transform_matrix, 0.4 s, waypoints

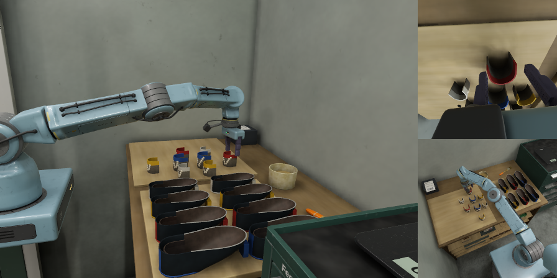R 754 179 71, -1 -1 -100, 18 -98 1, 59. Camera 357 -820 416, 29 92 -28, 96 -29 3
matrix: 0.984 0.176 -0.008 0.754 0.176 -0.984 -0.009 0.179 -0.009 0.007 -1.000 0.071; gripper: 0.059

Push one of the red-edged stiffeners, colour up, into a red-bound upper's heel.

matrix: 0.984 0.176 -0.007 0.754 0.176 -0.984 -0.008 0.178 -0.008 0.007 -1.000 0.069; gripper: 0.043
